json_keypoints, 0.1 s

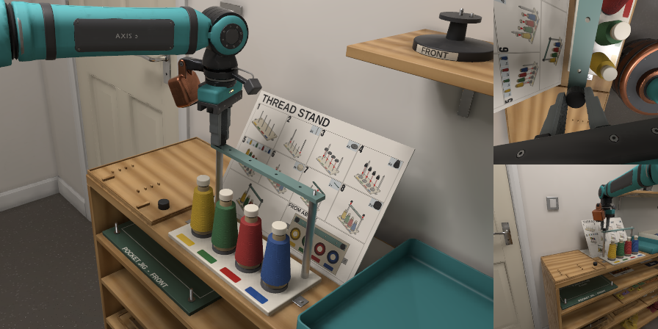R 584 -308 220, 0 0 -100, -100 -9 0, 26. Camera -221 -841 648, 77 44 -46, 52 -86 4
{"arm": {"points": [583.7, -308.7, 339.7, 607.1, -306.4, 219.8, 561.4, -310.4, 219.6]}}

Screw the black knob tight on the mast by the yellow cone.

{"arm": {"points": [584.3, -308.6, 339.4, 602.4, -311.9, 219.5, 567.3, -304.9, 219.4]}}
